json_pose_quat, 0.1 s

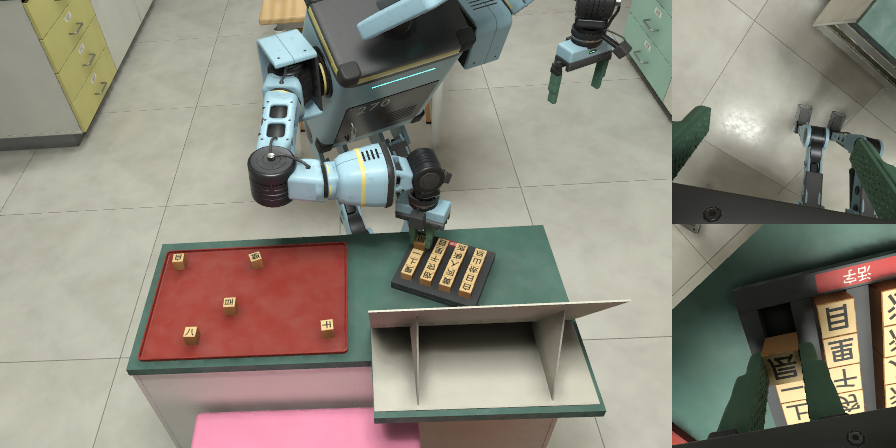R 480 -114 58, 0 -1 -100, 76 66 -1, 25. L 413 312 282, 0 0 -100, 0 -100 0, 110. Base. Camera 1286 -592 1056, -67 23 -71, 40 91 -8
{"right": {"position": [0.480, -0.114, 0.058], "rotation": [0.000, 0.415, 0.910, -0.005], "gripper": 0.025}, "left": {"position": [0.413, 0.312, 0.282], "rotation": [0.000, -1.000, -0.001, -0.001], "gripper": 0.110}, "base": [0.000, 0.000, 0.000]}

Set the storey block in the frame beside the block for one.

{"right": {"position": [0.480, -0.116, 0.056], "gripper": 0.000}}
